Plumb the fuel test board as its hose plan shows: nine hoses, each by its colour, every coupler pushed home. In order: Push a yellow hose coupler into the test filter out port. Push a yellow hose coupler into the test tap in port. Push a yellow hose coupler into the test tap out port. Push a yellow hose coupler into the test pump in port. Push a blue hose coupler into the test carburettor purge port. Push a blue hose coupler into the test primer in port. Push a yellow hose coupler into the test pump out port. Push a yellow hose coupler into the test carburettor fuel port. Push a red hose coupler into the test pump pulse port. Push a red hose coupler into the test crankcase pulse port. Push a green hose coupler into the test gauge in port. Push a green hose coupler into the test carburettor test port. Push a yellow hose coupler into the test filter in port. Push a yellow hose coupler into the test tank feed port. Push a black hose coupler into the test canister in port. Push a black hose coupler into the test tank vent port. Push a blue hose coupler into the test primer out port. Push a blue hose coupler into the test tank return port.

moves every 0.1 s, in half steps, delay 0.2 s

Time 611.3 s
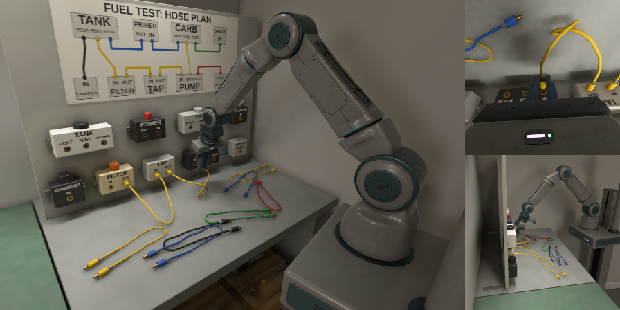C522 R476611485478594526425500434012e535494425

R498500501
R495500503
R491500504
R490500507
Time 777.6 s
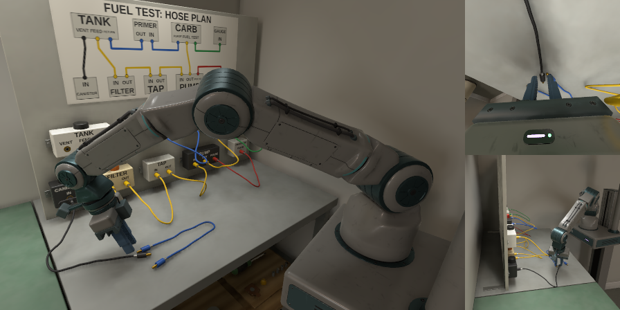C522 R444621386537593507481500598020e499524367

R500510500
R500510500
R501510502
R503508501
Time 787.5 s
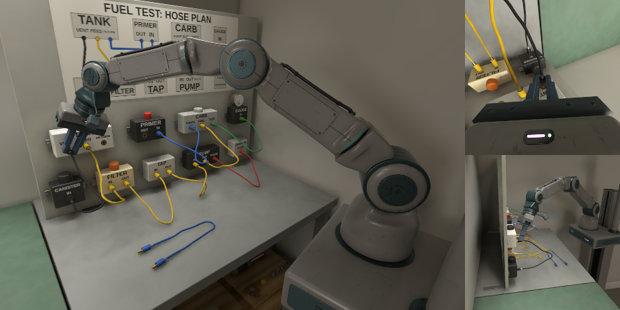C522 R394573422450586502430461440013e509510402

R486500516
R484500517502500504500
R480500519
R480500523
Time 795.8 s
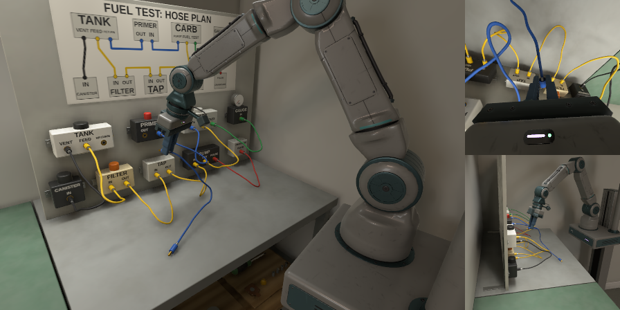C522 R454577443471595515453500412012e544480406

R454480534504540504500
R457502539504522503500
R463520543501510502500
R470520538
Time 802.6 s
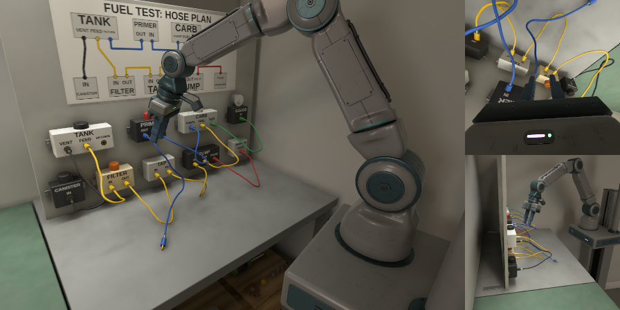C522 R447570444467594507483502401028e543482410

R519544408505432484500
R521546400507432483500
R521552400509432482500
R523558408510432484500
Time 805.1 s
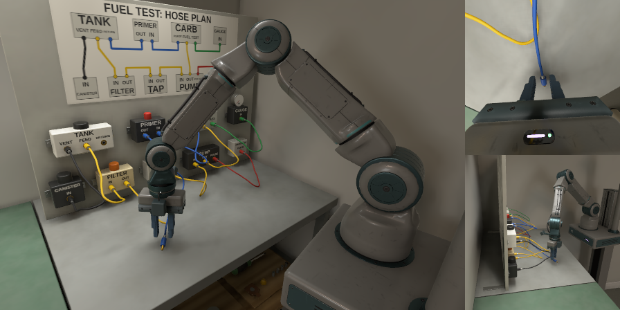C522 R460623401499600496600501500028e522501417

R501508497499496498500
R502510499
R503510501
R500508500
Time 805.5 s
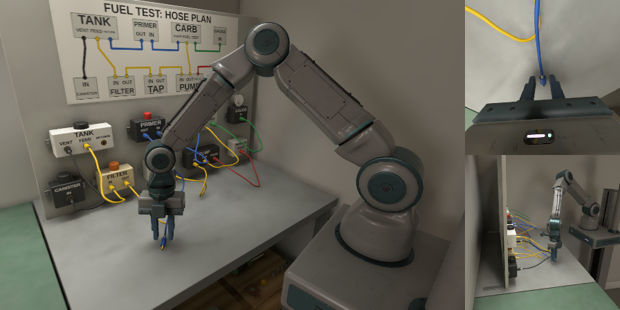C522 R461624400500600495600500503028e521503418

R500508500
R500506500
hold
hold
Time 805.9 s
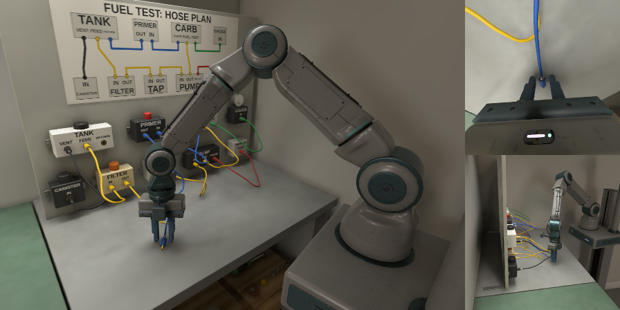C522 R461626400501600494600500504028e520504418

hold
R500498500500500500472
hold
hold
R500500500
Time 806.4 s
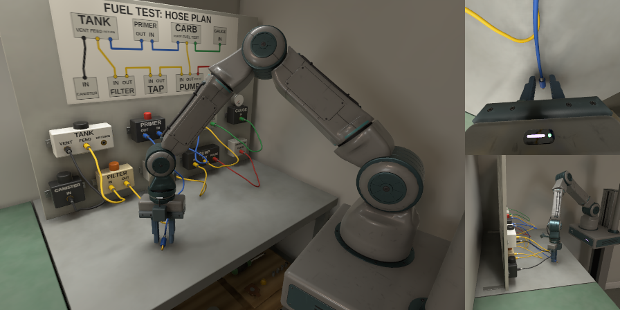C522 R461626400501600494600500504020e520504418

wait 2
R500474500
R504446498
R516424492498512501500
R537422484496526500500
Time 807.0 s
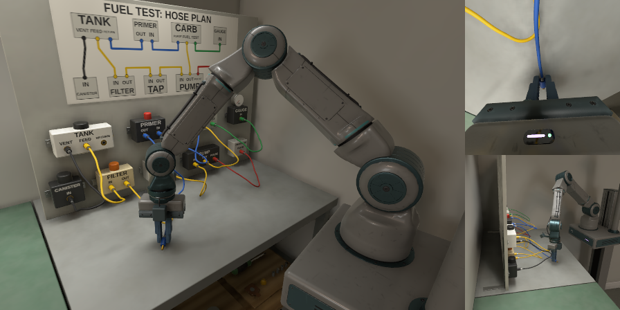C522 R461625400501600494600500504012e521503418

R558426473494544501500
R574434465491556500500
R571438464490564503500
R555436472488566504500
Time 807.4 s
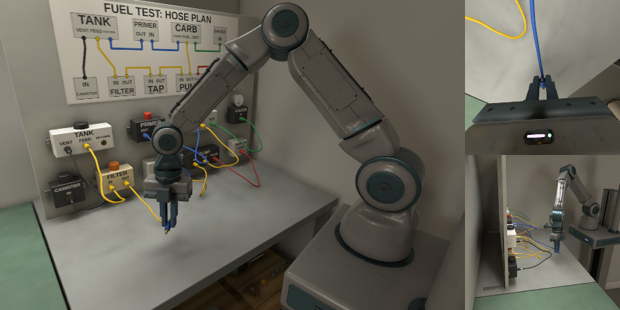C522 R467610397499600492599500487012e531491414

R516432492488566504500
R476430510489564505500
R434432529490558507500
R409436541493552508500
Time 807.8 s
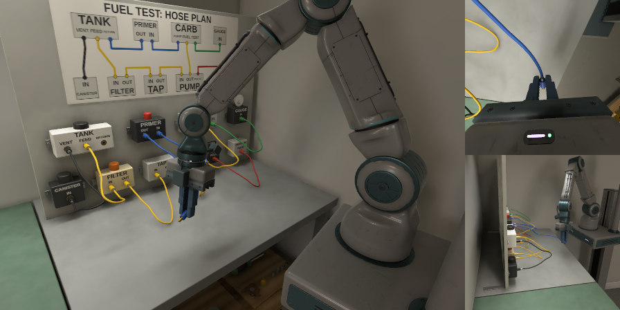C522 R478597392491599488584500445012e547478406

R397440549493546508500
R393446549495544507500
R393448549496546509500
R395452550497552508500
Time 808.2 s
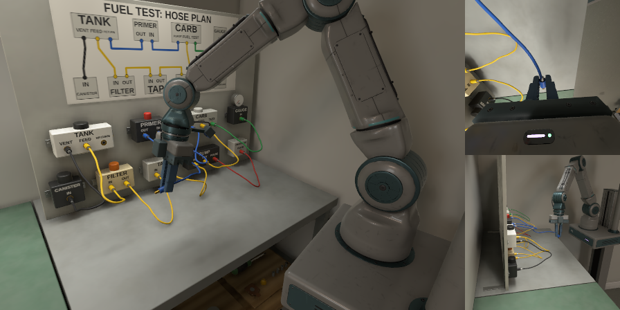C522 R462584399482598487558500418012e546478405

R404456550498558510500
R416464547498564510500
R433472540500566509500
R447480533500566509500
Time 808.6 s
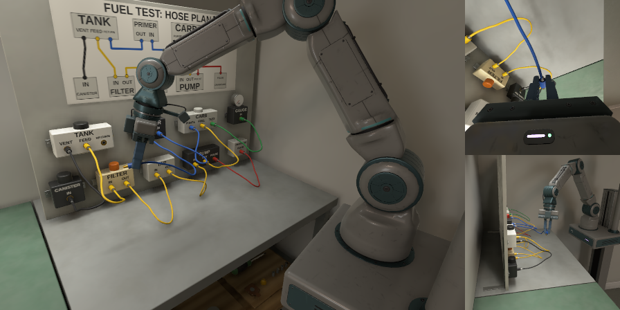C522 R441574409474596493526499403012e537483405

R461488529502566508500
R469492527502566508500
R472494525504568507500
R472496525503566505500
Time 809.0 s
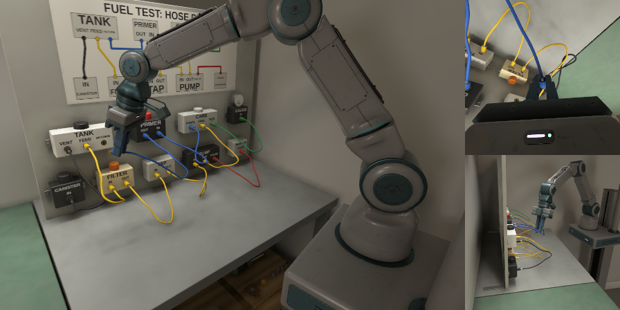C522 R429570417468595506480500402012e531486400

R471498528503564505500
R469502536504558504500
R468510543504540503500
R470518547501520502500
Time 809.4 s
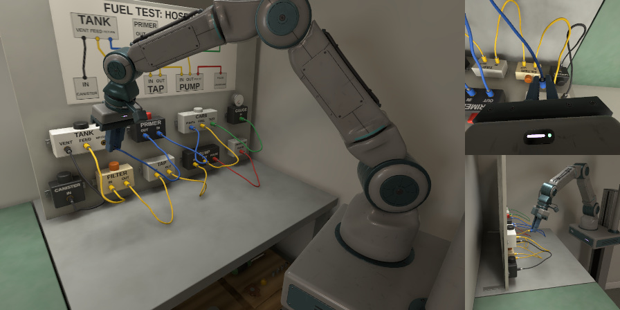C522 R423569422471593522439500421012e524489392

R472522547501508502500
R476518541
R485512523
hold
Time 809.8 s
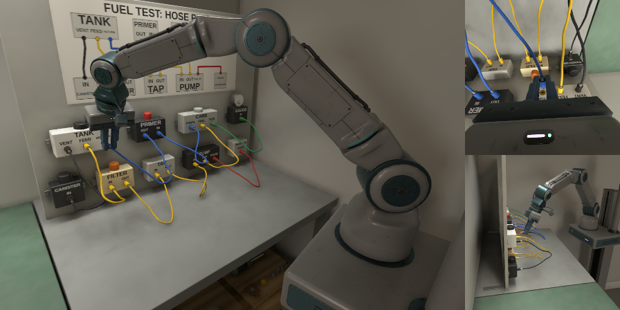C522 R417572431475592529425500434012e516498393

hold
hold
hold
hold
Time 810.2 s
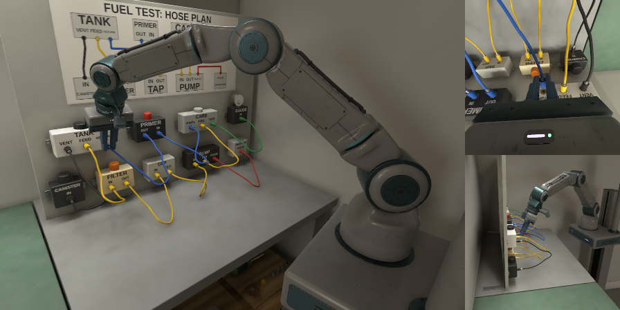C522 R415574434474592529425500434012e514500395

R499498503
R496498506
R493500508
R491500509
R493500508
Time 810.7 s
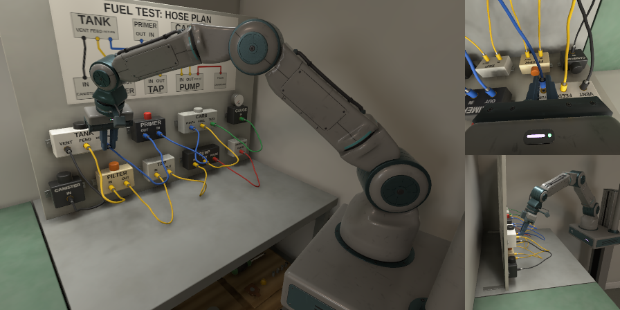C522 R415574434474592529425500434012e514501395

R494500510
R494500510
R491500509
R491500509
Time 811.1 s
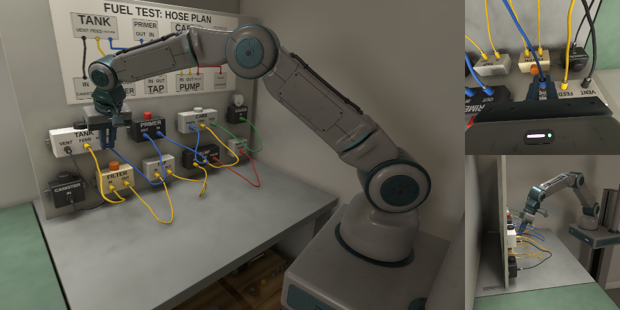C522 R413574436474592529425500434012e512503396

R489500510
R488500513
R487500513
R488500515
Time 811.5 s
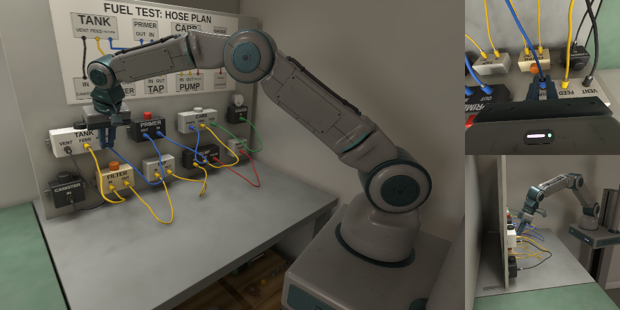C522 R412574437475593529425500434012e511505397

R484500517
R481500521
R480500523
R496502502500500500500
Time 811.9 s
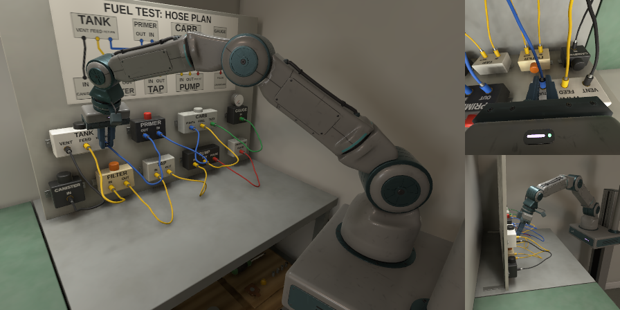C522 R412574438476593528425500434012e510507398

R497502504501500502500
hold
hold
hold
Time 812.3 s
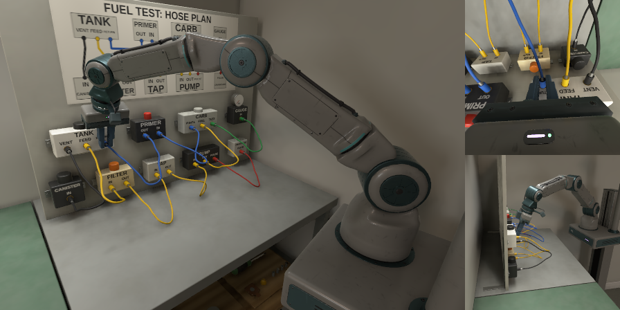C522 R411574438476593528425500434013e509507398

R497500504
R497500504501500502500
hold
R500500500
R502500499503500501500
hold
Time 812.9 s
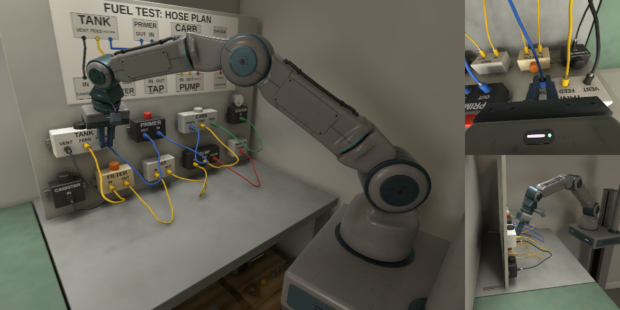C522 R411574438475593528425500434013e510507398

hold
R502498499500500500516
hold
hold
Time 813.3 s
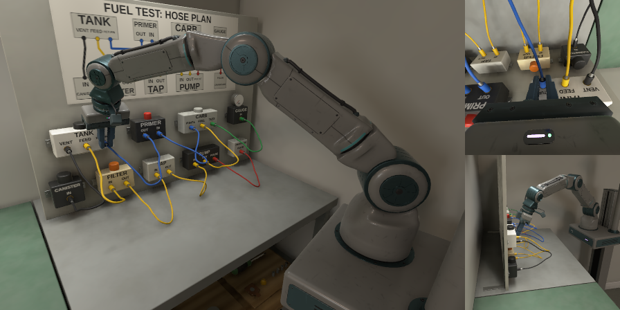C522 R411574438475592529425500434015e510506398

R505488493
R514470484
R526454471
R533448463
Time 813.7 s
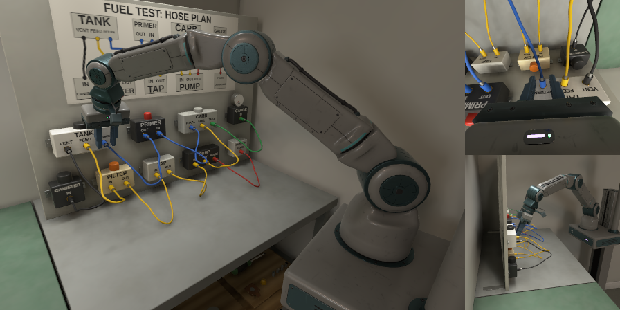C522 R412572438475592529425500434029e511505397

R544448453
R558448442
R578452436
R593456444
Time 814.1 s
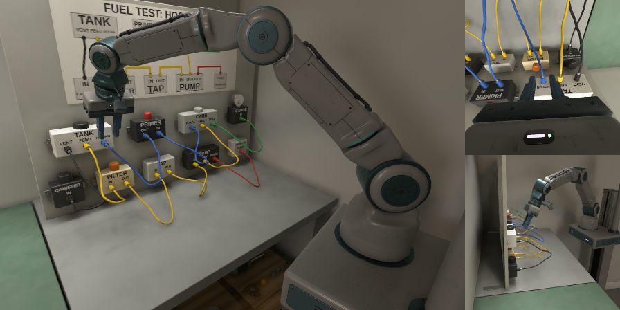C522 R419562430475592529425500434029e517496393

R603462455497500499500
R605462459
R602464458
R596466460
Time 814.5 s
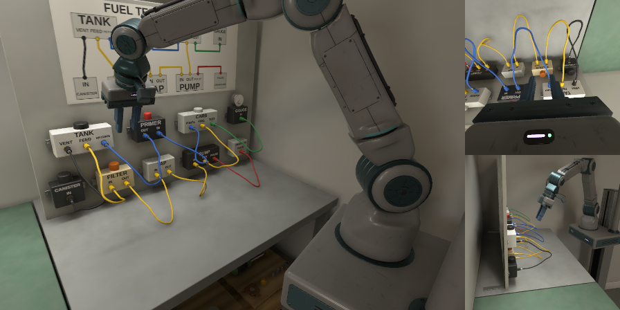C522 R438554419474592529425500434029e535480386

R582472468
R563478475
R538486486
hold
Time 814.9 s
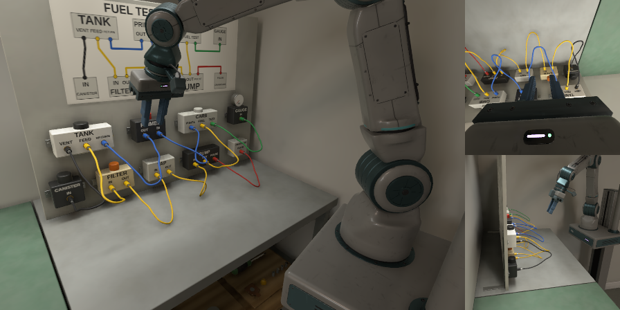C522 R456547411474592528425499434029e554471382

R502500499499500498500
hold
hold
hold
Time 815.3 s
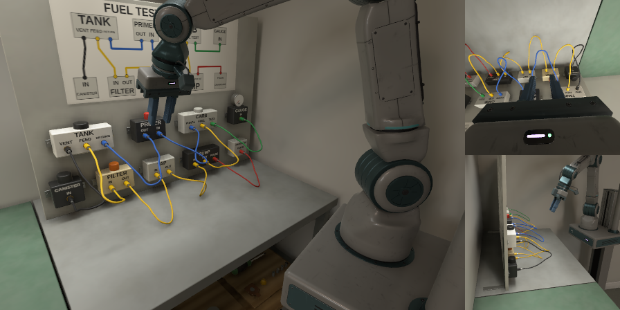C522 R459546410475593528425500434029e558469381

hold
hold
hold
hold
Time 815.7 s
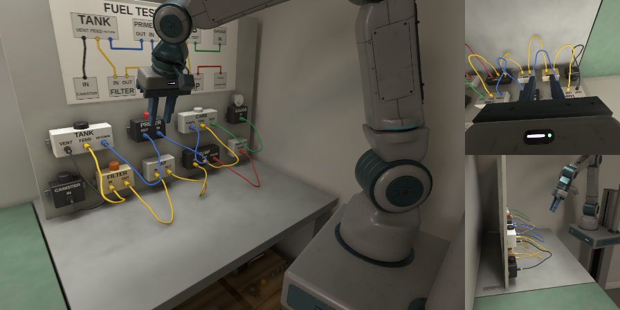C522 R459546410475593528425500434029e558469381

hold
hold
hold
hold
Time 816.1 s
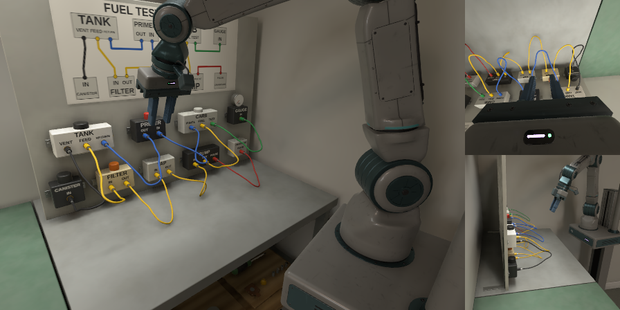C522 R459546410475593528425500434029e558469381

done
